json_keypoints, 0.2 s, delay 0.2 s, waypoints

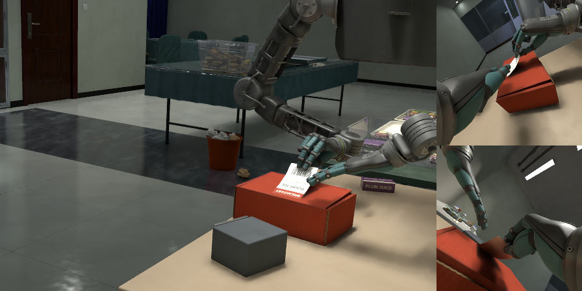R 297 -181 947, 70 -45 -55, 55 -15 82, 0, tips 16 43 124, 26 51 125, 8 52 125, -10 43 56. L 389 -44 912, -9 -15 -98, 0 99 -15, 30, tips 55 -104 74, 27 -144 97, 4 -154 102, -17 -145 98. Base. Camera 1686 39 1312, -93 -30 -23, -32 94 6
{"right": {"points": [213.6, -126.7, 1014.0, 291.9, -179.3, 939.3, 303.0, -182.4, 955.7], "thumb": [16.1, 42.6, 123.6], "index": [25.7, 51.5, 125.2], "middle": [7.8, 52.4, 124.7], "ring": [-10.0, 43.0, 55.5]}, "left": {"points": [400.1, -26.4, 1029.7, 388.9, -19.3, 907.9, 389.1, -68.6, 915.2], "thumb": [55.3, -103.8, 74.3], "index": [26.6, -143.7, 96.7], "middle": [4.2, -153.7, 102.2], "ring": [-17.3, -144.6, 97.6]}, "base": [0.0, 0.0, 0.000]}

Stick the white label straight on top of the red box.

{"right": {"points": [203.2, -124.3, 1000.9, 281.8, -176.7, 926.2, 292.8, -179.8, 942.6], "thumb": [18.7, 68.0, 111.3], "index": [19.9, 36.9, 118.5], "middle": [4.7, 37.8, 116.1], "ring": [-10.0, 41.4, 56.8]}, "left": {"points": [399.4, -25.9, 1030.0, 388.3, -19.0, 908.2, 388.4, -67.9, 915.4], "index": [26.9, -142.3, 98.1], "middle": [4.3, -153.9, 101.8], "ring": [-17.2, -144.9, 96.9]}, "base": [-0.4, 0.0, 0.000]}
